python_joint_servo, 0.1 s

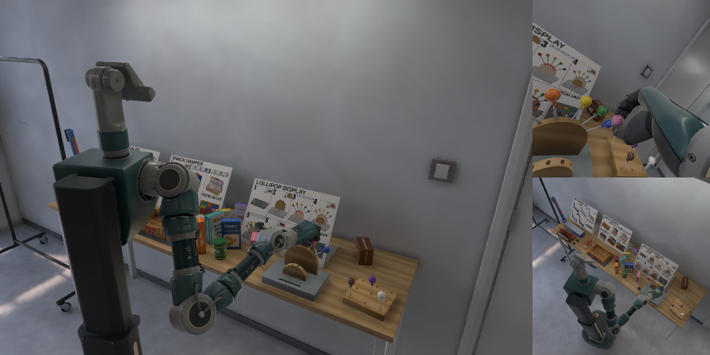R joints -33 13 46 125 11 -32 25, 334 -530 213, 51 -37 -78, 57 -54 62, 17, tips 15 32 124, 23 63 125, 7 64 125, -10 43 56, -22 42 51. Torso joints 793. Base. Camera -787 -573 884, 92 17 -36, 18 -98 1
arm.servo_j([-0.571, 0.224, 0.804, 2.176, 0.192, -0.557, 0.440])
arm.gripper.move(0.017)
arm.move_thumb(0.015, 0.032, 0.124)
arm.move_index(0.023, 0.063, 0.125)
arm.move_middle(0.007, 0.064, 0.125)
arm.move_ring(-0.010, 0.043, 0.056)
arm.move_little(-0.022, 0.042, 0.051)
torso.move(0.793)
base.move(0.000, 0.000, 0.000)

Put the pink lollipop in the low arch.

arm.servo_j([-0.576, 0.160, 0.693, 2.245, 0.097, -0.542, 0.369])
arm.gripper.move(0.002)
arm.move_thumb(0.015, 0.046, 0.120)
arm.move_index(0.022, 0.057, 0.123)
arm.move_middle(0.006, 0.055, 0.121)
